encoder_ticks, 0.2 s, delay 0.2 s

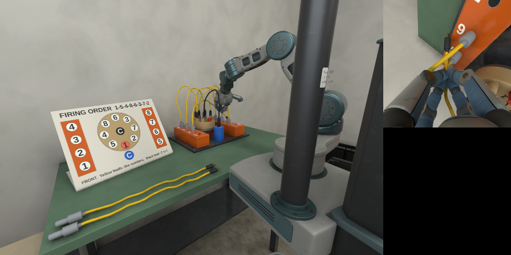R joints 75 -99 28 90 30 26 -83, 660 -81 162, 63 -21 -75, 15 98 -15, 0, tips 0 -9 161, 11 0 162, 0 10 161, -12 0 161. Torso joints 577. Base. Camera -284 476 355, 90 -33 -27, -36 -93 -5
2906,916,2363,3069,2390,2346,1106,0,0,-9,161,11,0,162,0,10,161,-12,0,161,577,0,0,2048

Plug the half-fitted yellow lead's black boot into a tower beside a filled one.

2906,918,2364,3068,2389,2345,1105,0,0,33,127,-44,0,106,0,-45,107,41,0,109,577,0,0,2048
